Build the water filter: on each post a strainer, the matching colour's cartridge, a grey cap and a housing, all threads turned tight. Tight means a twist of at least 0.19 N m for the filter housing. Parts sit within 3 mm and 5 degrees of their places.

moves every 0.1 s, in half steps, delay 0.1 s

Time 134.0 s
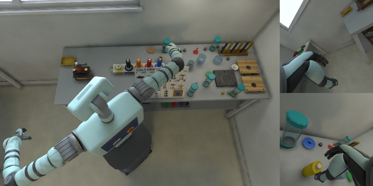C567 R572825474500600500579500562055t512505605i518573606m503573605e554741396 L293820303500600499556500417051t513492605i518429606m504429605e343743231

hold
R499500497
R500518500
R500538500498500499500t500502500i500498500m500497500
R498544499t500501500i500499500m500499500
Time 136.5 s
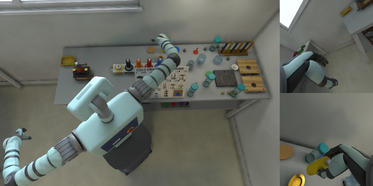C567 R544811491501600500554500584032t512516605i518560606m504561606e548739402 L293820303500600499556499417051t513492605i518429606m504429605e343743231

R388494532500474500500e454522530
R386494521502474501500
R386496509502474501500t503516497m500494498
R385498496502474501500
R386496488501474503500
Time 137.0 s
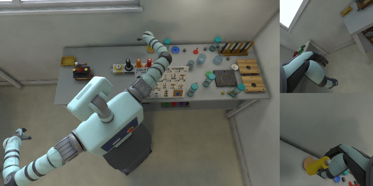C567 R513811497501600500531500595032t513515605i518560606m504560605e537746410 L293820303500600499556499417051t513492605i518429606m504429605e344743231

R389496475499474502500
R390498464500472500500
R394496454500472500500
R399496443499474502500
R404496435499474502500
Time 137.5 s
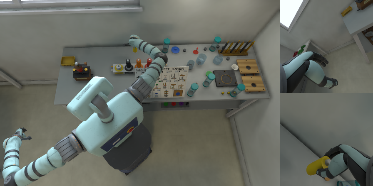C567 R481811489501600500506500600032t514515605i518560606m504560605e530750412 L293820303500600499556499417051t513492605i518429606m504429605e344743231

R408498428499474502500
R414498420499474502500
R419498416499474502500t500516496e490510501
R430496421500476500500e490508501
R443496427500478500500
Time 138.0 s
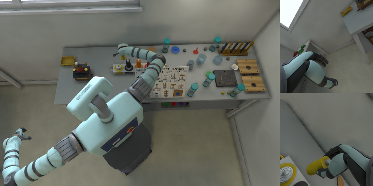C567 R457811468501600501481500598032t513516604i518560606m504560605e528754412 L293820303500600499556500417051t513492605i518429606m504429605e344743231

R456498440499482502500
R469498456499488502500
R485498478
R497498493
hold
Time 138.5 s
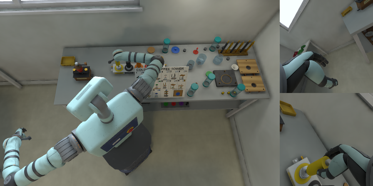C567 R447811456500600501470499595032t513515604i518560606m504560605e526757411 L293820303500600500556500417051t513492605i518429606m504429605e344743231

hold
R503496499500498500500
hold
R501500498t503526493i499483495m500491497
R501502498504502501500t504537486i499475491m500487495
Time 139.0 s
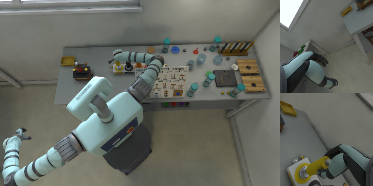C567 R447811456500600501469500595032t513516604i518560606m504560605e526756411 L293820303500600500556500417051t513492605i518429606m504429605e344743231

R502506497506502499500t504538485
R502508497t504539484i498474490m501486495
R501508498t505538484
R501508498t506538484
R503508499
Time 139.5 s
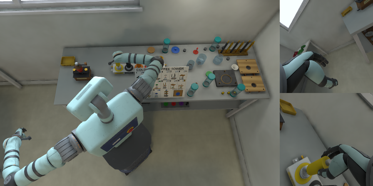C567 R447813455501600503470497595029t511517604i525556605m504560605e525758411 L293820303500600499556500417051t513492605i518429606m504429605e344743231

R503506499t509539483m499485494
R501506498
R501508498
R503508499t510538483i491477490
R503510499
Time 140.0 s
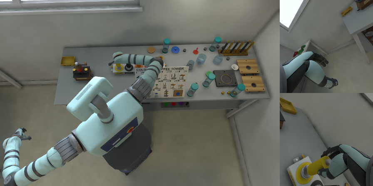C567 R447816455501600503470497595028t511517604i526556605m503560605e525760410 L293820303500600500556500417051t513492605i518429606m504429605e344743231

R503516499
R503518502500500500500i490476489m501486495
R503518502
R504522501
R504522501t506539484i500476491
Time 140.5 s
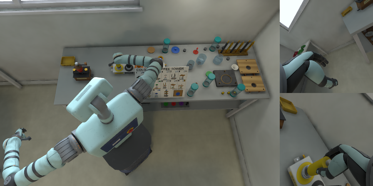C567 R447818455501600504469497595029t517516604i515558605m503558604e524761410 L292820302500600500556500417051t513492605i518429606m504429605e344743231

R504520501t501539484i503477492m501489496
R506522499
R506524499t496539484i498475491
R507524500
R507528500
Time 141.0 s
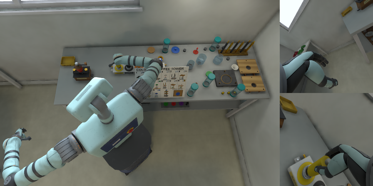C567 R446820455500600504469496595028t522517604i517558605m503557604e524762409 L292820302500600500556500417051t513492605i518429606m504429605e344743231

R506526499
hold
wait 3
R504518498
R506522499
R506524499
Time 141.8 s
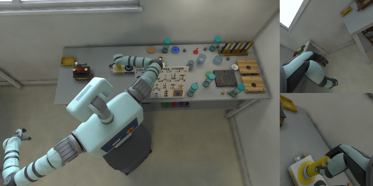C567 R447822456500600504469496595028t521517604i517559605m502558604e524763409 L293820302500600500556500417051t513492605i518429606m504429605e344743231

R504522498
hold
hold
R504506498t496533488i500478492m501490497
R504492498t495529490i500480493m501491497
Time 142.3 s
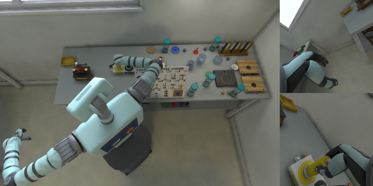C567 R447822455500600504470496595028t521518604i516559605m502558604e523763409 L293820302500600500556500417051t513492605i518429606m504429605e344743231

R503492499t495526492i501481494m501492498
Rt496524493i501483495
Rt497524493i501484495m502493498
Rt498523494i499485496
Rt498517496i499489497m501494498
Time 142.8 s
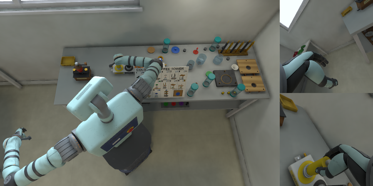C567 R447822456501600503470497595030t518517604i518559605m503559605e524763409 L293820303500600499556499417051t513492605i518429606m504429605e344743231

R501496498t499506499i499496499m500498499
R501498498t501500500i500501500m499500500
Rt500499500i500501500m499501500
Rt500499500i500502500m499502500
Rt500498500i500502500m500502500
Rt499495500i500505500m500506500
R503498499t497492500i500510500m501510500
R503494499t496493500
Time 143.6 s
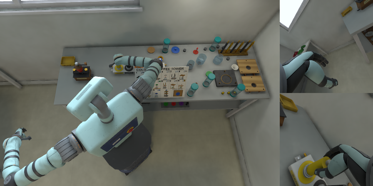C567 R447822455501600503469497595041t518511605i517564606m502565605e524763409 L293820303500600500556500417051t513492605i518429606m504429605e344743231

R503478499t496496500
R503460499t497502500i500501500m501500500
R511444505t498508500i500496500m501497500e513466513
R522436514500504500500t499502500i500499500m500498500e519454515
R549438532498508499500t500502500i500499500
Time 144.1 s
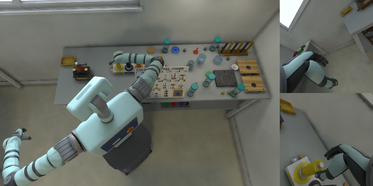C567 R448814456501600503470497595049t513509605i517570606m503570605e526758411 L293820303500600500556500417051t513492605i518429606m504429605e344743231

R574444551497512501500t500507499i500495499m500496499
R589462561497514501500t500502500i500499500m500499500
R595478563497516501500t500499500
R589488561499516502500i500501500
R579494554499514502500
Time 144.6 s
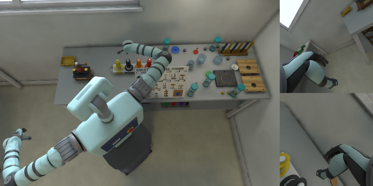C567 R468802470501600501481499598042t513513605i517568605m503568605e536744410 L293820303500600500556500417051t513492605i518429606m504429605e344743231

R564498542498510499500
R545498530500506500500
R523498515500504500500
R508496503
hold
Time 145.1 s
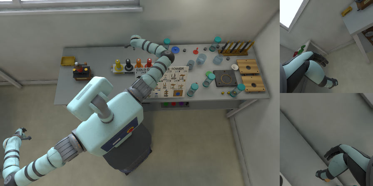C567 R483802480500600499489501599044t513511605i517567605m503568605e540740409 L293820303500600499556500417051t513492605i518429606m504429605e344743231

hold
R501498498
B497498501
B493494503
B488489505
B483485507
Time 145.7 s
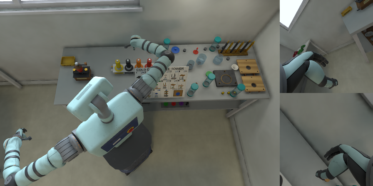C567 R483802480501600500489500599044t513511605i517567605m503568605e541740409 L294821302500600499556499417051t513492605i518429606m504429605e346743230

B478481509
B473477511
B469473512
B466469514
B462466516
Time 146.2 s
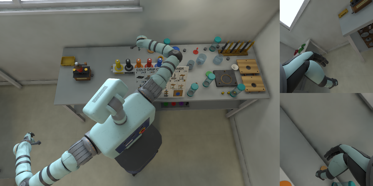C567 R494801479500600500485500599044t513511605i517567605m503568605e555740410 L312820293500600500559500419051t513492605i518429606m504429605e366743223

B458464517
B456461518
B454458519
B451456520
B449455521
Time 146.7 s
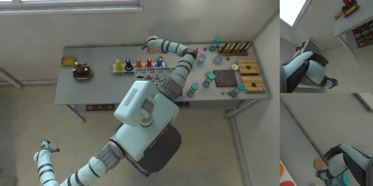C567 R514801477500600500479500598044t513511605i517567605m503568605e578740413 L344820280500600500564500424051t513492605i518429606m504429605e403743214

B448454521
B447453521
B447453522
B448453522
B449454521
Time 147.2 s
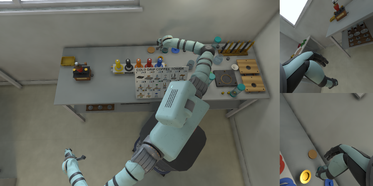C567 R538801478500600500471500596044t513511605i517567605m503568605e608740419 L385820267500600500571500429051t513492605i518429606m504429605e449743206

B449455521
B451456520
B453458519
B456460518
B459463517
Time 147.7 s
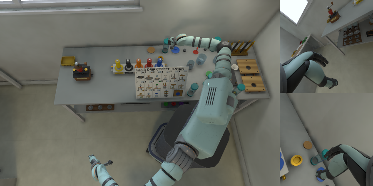C567 R559802480500600500464500593044t513511605i517567605m503568605e635740427 L422820259500600500576500434051t513492605i518429606m504429605e494743203

B462466516
B465470514
B469473512
B474477511
B478481509
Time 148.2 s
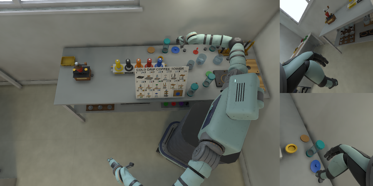C567 R578802483500600500458500591044t513511605i517567605m503568605e655740434 L456820254500600499580500440051t513492605i518429606m504429605e527743202

B483485507
B488489505
B492494503
hold
hold
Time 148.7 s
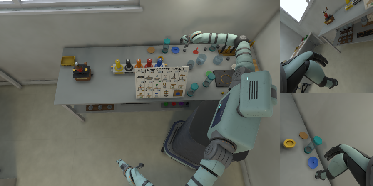C567 R585802485500600500455500590044t513511605i517567605m503568605e663740438 L469820253500600499581500442051t513492605i518429606m504429605e541743202

hold
hold
hold
hold
hold
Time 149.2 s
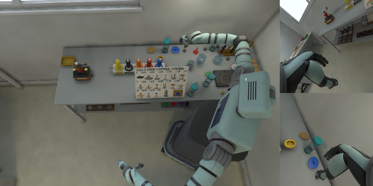C567 R584802485500600500455500590044t513511605i517567605m503568605e663740438 L468820252500600500581499442051t513492605i518429606m504429605e541743202

hold
hold
R501498498
R501506498e500510500 L501506498e500510500
R503520499e499524502 L503520499e498522499
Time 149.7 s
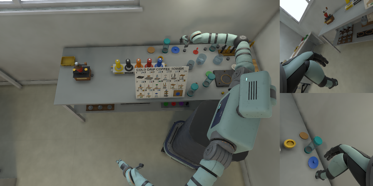C567 R585802485500600500455500590044t513511605i517567605m503568605e663740438 L468820252500600500581500442051t513492605i518429606m504429605e541743202

R503532499e499536502 L503532499e497532501
R500542500e497544501 L503542499e496540502
R500544500e497544501 L500544500500500500500e496542502
R503540499e498540503 L500540500e494538501
R503538499500500500500e498536503 L501538498e496536499
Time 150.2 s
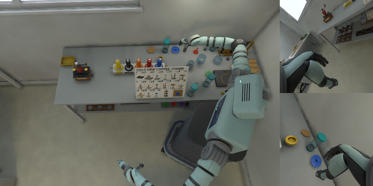C567 R585812485500600500455500590044t513511605i517567605m503568605e663750438 L469831252501600499581499442051t513492605i518429606m504429605e541752203

R501534498e498534503 L504534498500500500500e496532499
R501530498e498532503 L503530499e496528499
R503530499e498530503 L501530498e494528501
R503530499e498528503 L501530498e494528501
R501528498e497526505 L503528499e496528499
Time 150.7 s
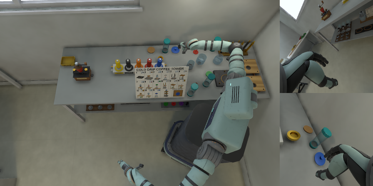C567 R585823485501600500456501590044t513511605i517567605m503568605e663759439 L469841252501600499581499442051t513492605i518429606m504429605e540761203

R501530498e497528505 L503530499e493528500
R503532499e497530505 L500532500e493528500
R503534499e497530505 L500534500e492530502
R503532499e497528505 L501532498e493526500
R501528498e497524505 L503528499e493522500
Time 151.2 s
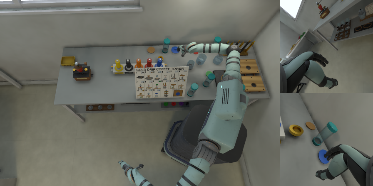C567 R585833485501600500455501590044t513511605i517567605m503568605e663767440 L469851252501600499581499442051t513492605i518429606m504429605e538769202

R501520498e497516505 L502520501e493516500
R503508499e498506503 L500508500e493506500
L503500499
R503494499
hold
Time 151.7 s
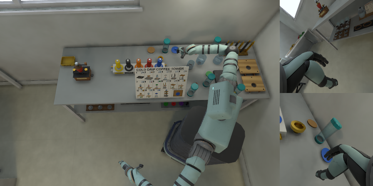C567 R585838485501600500455500590044t513511605i517567605m503568605e663770441 L468856252501600499581499442051t513492605i518429606m504429605e536771202

hold
hold
R516500520500504500500
R532500542500508500500
R544502560500510500500
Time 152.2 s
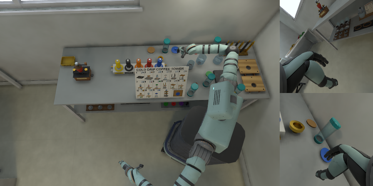C567 R586837486500600500457500590044t513511605i517567605m503568605e663769441 L468856252501600499581499442051t513492605i518429606m504429605e536771202

R550506569502512501500
R550508566502514501500
R544512560500512500500
R532518542500508500500 L501498498
R520520525503506499500
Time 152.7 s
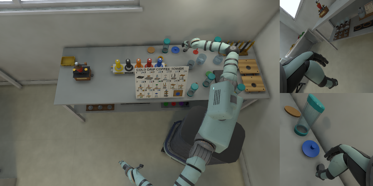C567 R599840504500600499467501594044t513511605i517567605m503568605e663770441 L469856252501600499581499442051t513492605i518429606m504429605e536772202

R511512512
hold
R501498498500500500500
hold
R501498498
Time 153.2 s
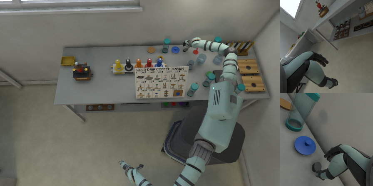C567 R601843508500600500469500595044t513511605i517567605m503568605e662774441 L469856252501600499581499442051t513492605i518429606m504429605e536771202

R501500498
R501516498
R501530498t500503500i500497500m500497500
R501532498t500504500i500498500m500499500
R501528498t500508499i500495500m500497499
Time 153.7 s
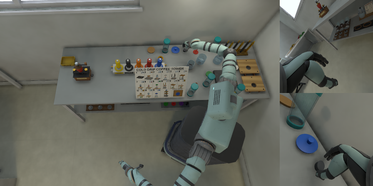C567 R601848508500600500469500595042t513512605i517566605m503567605e662777440 L469856252501600499581499442051t513492605i518429606m504429605e536771202

R503518499t500504500m500495500
R503508499t500508500i500491500m500490500
Rt500503500
Rt500504500i500497500m500500499
Rt500509498i500495499m500500499
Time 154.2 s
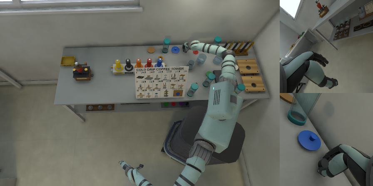C567 R601852508500600500469500595025t513520605i517558605m503558605e661780440 L469856252501600499581499442051t513492605i518429606m504429605e536771202

Rt500511498
Rt500507498
R501494498t501506499i500494499m500498500
R501482498
R501466498t502507499m500497500
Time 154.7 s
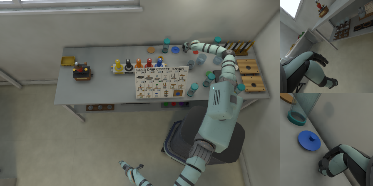C567 R601851508500600500469500595023t512523604i518558605m503559605e661780440 L469856252501600499581499442051t513492605i518429606m504429605e536771202

R498446496500498500500t502508498i500493498
R493430493500496500500
R480414482500496500500t501509498
R465404470500496500500
R449412457500494500500t501511497i499493498m500497499
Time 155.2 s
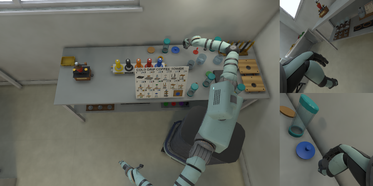C567 R598833505500600500467500594022t513522604i518557605m503558605e663768441 L469856252501600499581499442051t513492605i518429606m504429605e536771202

R436422448499494502500i499492498
R429436441499494502500
R422450437498494499500
R419460435498494499500
R415466432499494502500
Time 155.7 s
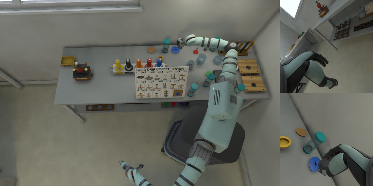C567 R578816490500600500462500592022t513523604i518557605m503558605e658762442 L469856252501600499581499442051t513492605i518429606m504429605e536772202

R413472431499494502500
R413478431500494500500
R413484431500494500500
R413488431499494502500
R420490436499494502500
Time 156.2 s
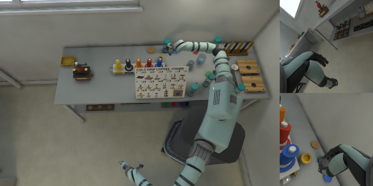C567 R553810471500600500457500590022t513523604i518557605m503558605e641772446 L469856252501600499581499442051t513492605i518429606m504429605e536771202

R432494443500494500500
R448496456
R463496469501498503500
R482496483501498503500
R496498495
